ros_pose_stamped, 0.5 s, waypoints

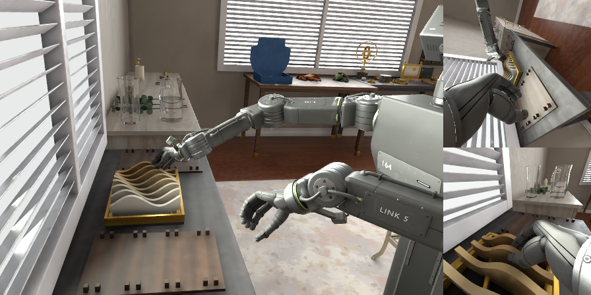R 687 -502 839, 68 -13 -73, -10 -99 8, 8, tips 13 27 105, 18 48 105, 3 47 105, -11 46 102, -23 44 92. L 576 40 921, 56 -6 -83, 6 100 -2, 26, tips 13 -20 105, 18 -59 105, 3 -59 105, -11 -59 102, -23 -60 92. Base. Camera 882 564 1331, -36 -86 -36, -93 36 6
right_pose: {position: {x: 0.6874, y: -0.5019, z: 0.8388}, orientation: {x: 0.928, y: -0.034, z: 0.367, w: 0.055}}
right_gripper: {position: 0.0075}
right_thumb: {thumb_x: 0.0125, thumb_y: 0.0274, thumb_z: 0.1046}
right_index: {index_x: 0.0178, index_y: 0.0483, index_z: 0.1053}
right_middle: {middle_x: 0.0032, middle_y: 0.0467, middle_z: 0.1050}
right_ring: {ring_x: -0.0111, ring_y: 0.0455, ring_z: 0.1024}
right_little: {little_x: -0.0229, little_y: 0.0442, little_z: 0.0917}
left_pose: {position: {x: 0.5762, y: 0.0398, z: 0.9206}, orientation: {x: 0.026, y: 0.956, z: -0.021, w: 0.291}}
left_gripper: {position: 0.0258}
left_thumb: {thumb_x: 0.0127, thumb_y: -0.0202, thumb_z: 0.1045}
left_index: {index_x: 0.0175, index_y: -0.0585, index_z: 0.1052}
left_middle: {middle_x: 0.0034, middle_y: -0.0587, middle_z: 0.1052}
left_ring: {ring_x: -0.0106, ring_y: -0.0592, ring_z: 0.1024}
left_little: {little_x: -0.0230, little_y: -0.0604, little_z: 0.0915}
base: {forward: 0.0000, left: 0.0000, turn_left: 0.000}

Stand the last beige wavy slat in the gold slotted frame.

right_pose: {position: {x: 0.6874, y: -0.5016, z: 0.8408}, orientation: {x: 0.928, y: -0.035, z: 0.366, w: 0.055}}
right_gripper: {position: 0.0150}
right_thumb: {thumb_x: 0.0122, thumb_y: 0.0232, thumb_z: 0.1050}
right_index: {index_x: 0.0179, index_y: 0.0518, index_z: 0.1055}
right_middle: {middle_x: 0.0031, middle_y: 0.0502, middle_z: 0.1054}
right_ring: {ring_x: -0.0111, ring_y: 0.0503, ring_z: 0.1024}
right_little: {little_x: -0.0228, little_y: 0.0489, little_z: 0.0917}
left_pose: {position: {x: 0.5763, y: 0.0396, z: 0.9206}, orientation: {x: 0.027, y: 0.956, z: -0.020, w: 0.291}}
left_gripper: {position: 0.0263}
left_thumb: {thumb_x: 0.0124, thumb_y: -0.0194, thumb_z: 0.1044}
left_index: {index_x: 0.0175, index_y: -0.0586, index_z: 0.1051}
left_middle: {middle_x: 0.0035, middle_y: -0.0587, middle_z: 0.1052}
left_ring: {ring_x: -0.0106, ring_y: -0.0592, ring_z: 0.1026}
left_little: {little_x: -0.0230, little_y: -0.0606, little_z: 0.0915}
base: {forward: 0.0001, left: -0.0002, turn_left: 0.000}
